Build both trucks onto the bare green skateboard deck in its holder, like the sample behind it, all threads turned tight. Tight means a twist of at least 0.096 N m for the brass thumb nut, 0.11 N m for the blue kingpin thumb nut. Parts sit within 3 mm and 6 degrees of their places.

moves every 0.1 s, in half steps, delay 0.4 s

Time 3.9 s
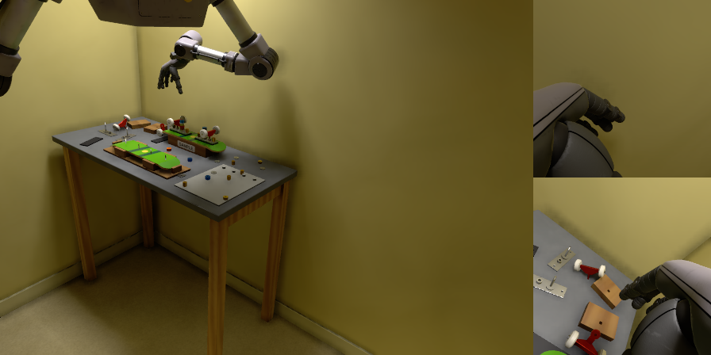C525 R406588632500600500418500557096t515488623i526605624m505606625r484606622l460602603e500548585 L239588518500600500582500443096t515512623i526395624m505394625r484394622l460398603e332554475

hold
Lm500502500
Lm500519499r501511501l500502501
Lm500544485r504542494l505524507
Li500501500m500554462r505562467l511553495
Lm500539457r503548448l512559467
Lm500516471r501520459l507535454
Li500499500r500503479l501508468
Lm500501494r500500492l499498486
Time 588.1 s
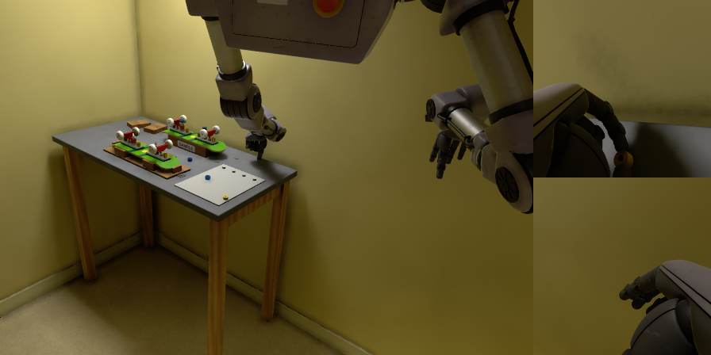C525 R620588471500600500533500594096t515488623i526605624m505606625r484606622l460602603e601548367 L501636585500600501512501401003t515468608i522443609m505456564r488459556l473461552e485561485

L390466475502526500500t502496499i500504498
L387466473502526500500m500500501
L393468473500526500500t502497499i500503499r500500501l500500501
L393468473500526500500m500500502r500501502l500501502
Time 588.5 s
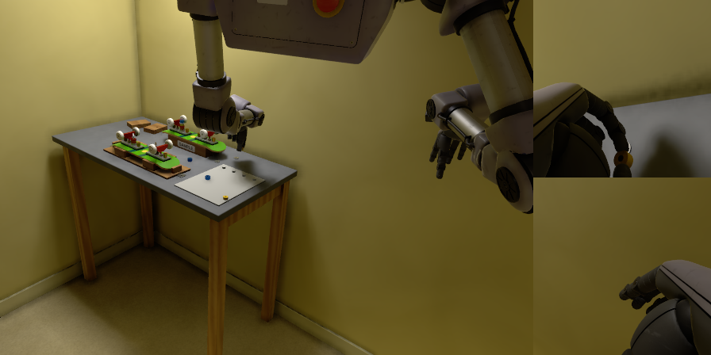C525 R620588471500600500533500594096t515488623i526605624m505606625r484606622l460602603e601548367 L482629580500600502498502400003t515468608i522443609m505455563r488458556l472460552e471566477

L389466473500526500500m500500502
L389466473502526498500i500504498
L389466473502526498500
L389468473500524498500t501496498
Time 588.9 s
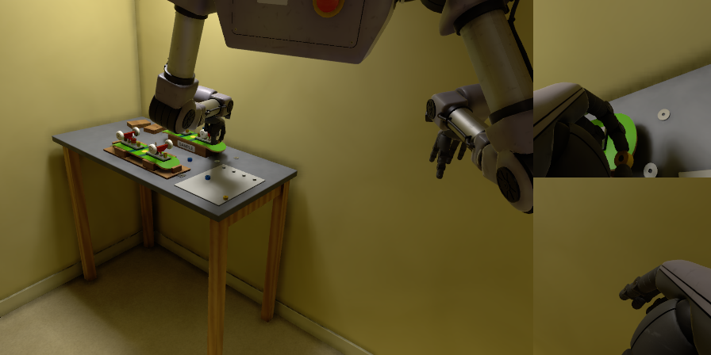C525 R620588471500600500533500594096t515488623i526605624m505606625r484606622l460602603e601548367 L460622574500600503480503402004t515468608i522443610m505455563r488457556l472460551e447565470

L391468473500524498500i500505497m500500499l500500499
L391468473500524498500r500500499
L394472475502524498500m500500498
L408498479500520500500t501495498r500499499l500499499
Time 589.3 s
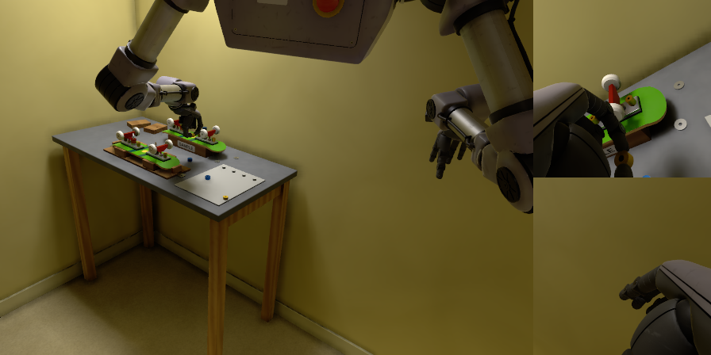C525 R620588471500600500533500594096t515488623i526605624m505606625r484606622l460602603e601548367 L437615569501600504462504408004t516468608i522443610m505455565r488458558l472461553e418552467

L428530484500516500500t501494498r500499499
L463556489500510498500i500505497
L488558495i500506497
L500540498t502494498
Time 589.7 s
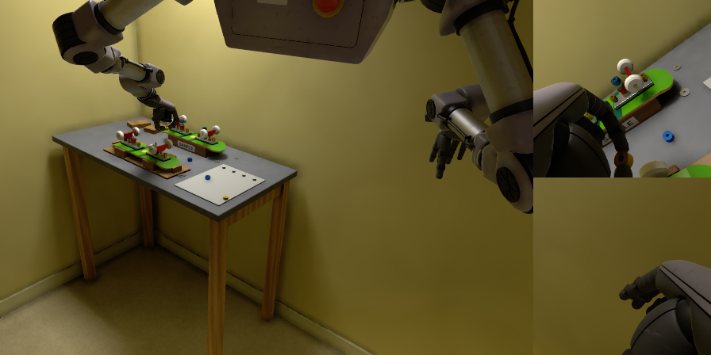C525 R620588471500600500533500594096t515488623i526605624m505606625r484606622l460602603e601548367 L415609564502600505447505416004t515468608i522443609m505455564r488458557l472461552e396528469

L502516500
Lt502496499i500504498
Lt502498500i500502499m500500501r500501501
Lm500500502r500501502l500501501
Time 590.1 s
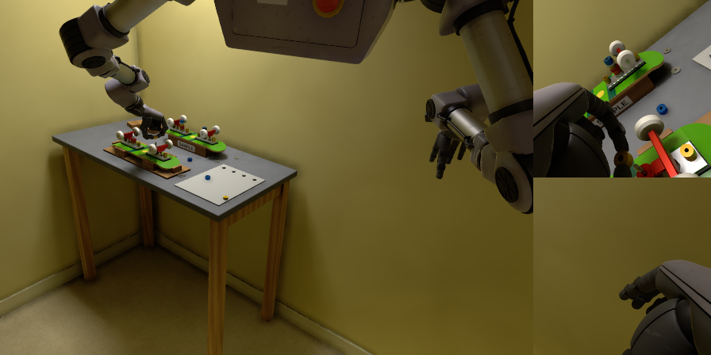C525 R620588471500600500533500594096t515488623i526605624m505606625r484606622l460602603e600548367 L408620562504600505442506419003t515468608i522443609m505455563r488457556l472460551e399532472

L500500498t501497499l500501502
Lm500501502r500501502
L502504498
L502508500
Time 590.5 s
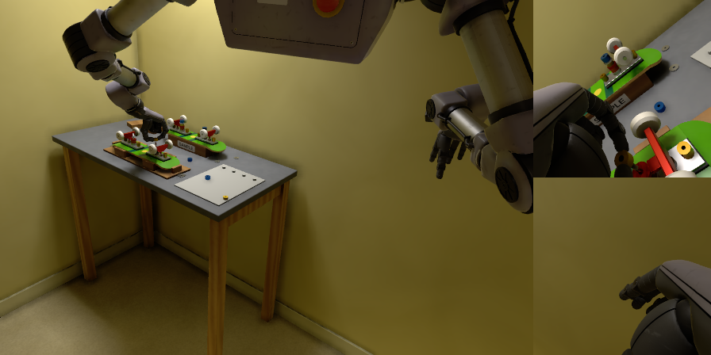C525 R620588471500600500533500594096t515488623i526605624m505606625r484606622l460602603e600548367 L408620562503600504442505419005t516468609i522443610m505455564r488458557l472460551e399532472

L500510500i500503499
L500508500
L500508500i500504498
L500508500r500499499
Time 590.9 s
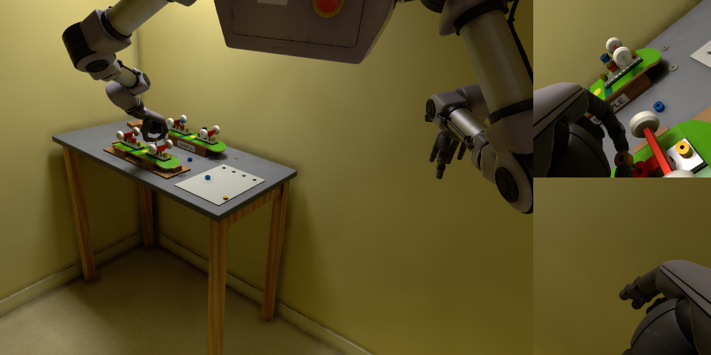C525 R620588471500600500533500594096t515488623i526605624m505606625r484606622l460602603e600548367 L408621562503600504442505419004t515468608i522443610m505456566r488459559l472461553e400533472

L500506500t501495498i500505498
Lm500499499
Ll500500499
hold
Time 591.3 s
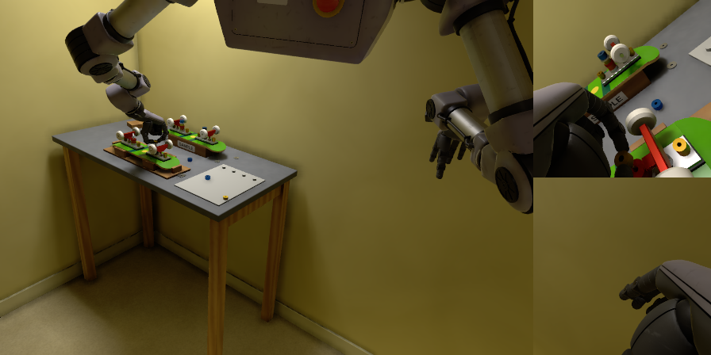C525 R620588471500600500533500594096t515488623i526605624m505606625r484606622l460602603e600548367 L408623562503600504442505419004t515468608i522443610m505456566r488459559l472461553e401534472

Lr500500499
L500504500t502496499i500504498
L500508500m500501501r500500501l500500501
L500510500t501496499
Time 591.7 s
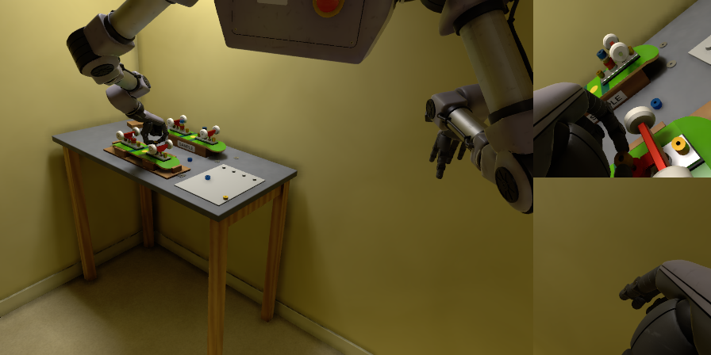C525 R620588471500600500533500594096t515488623i526605624m505606625r484606622l460602603e600548367 L408623562503600504442505419004t515468608i522443610m505455565r488458558l472461552e401535472

L500510500
L500510498
L500512498
L500512500
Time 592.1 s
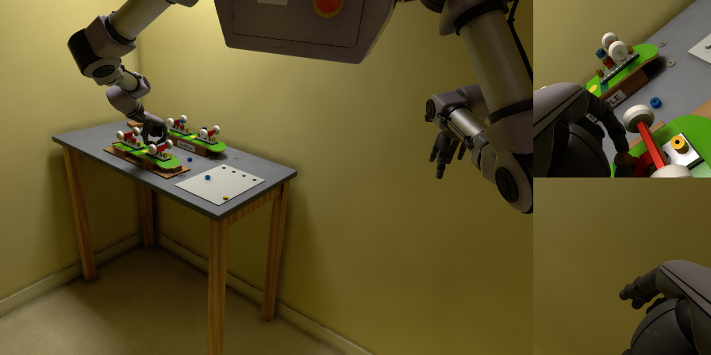C525 R620588471500600500533500594096t515488623i526605624m505606625r484606622l460602603e600548367 L408624562503600504442505419004t516468608i522443610m505456566r488458558l472461553e402535473

L500510500
L500506500
hold
hold
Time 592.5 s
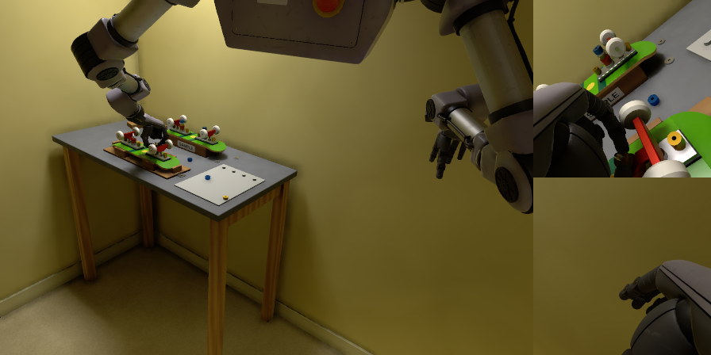C525 R620588471500600500533500594096t515488623i526605624m505606625r484606622l460602603e600548367 L408627562503600504442505419003t515468608i522443610m505456566r488458559l472461553e404537473

hold
Lt501498499i500502499
Lt500501500i500501500
Li500499500
